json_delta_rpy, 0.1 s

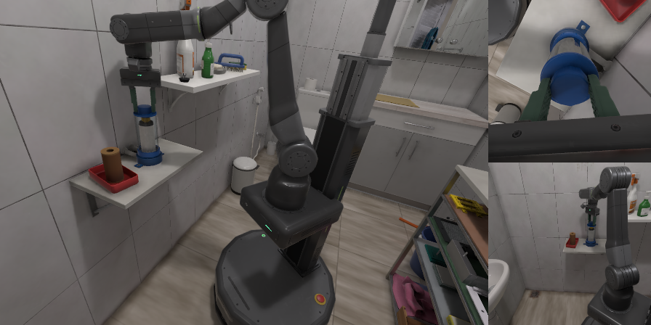R 434 -347 196, 0 -1 -100, 96 -29 0, 43. Base. Camera 593 442 443, -52 -70 -49, -83 55 11

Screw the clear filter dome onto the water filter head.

{"arm": {"position": {"x": -0.4, "y": 0.0, "z": -0.3}, "rotation": {"roll": 0.0, "pitch": 0.1, "yaw": -12.0}, "grip": 0.29}}
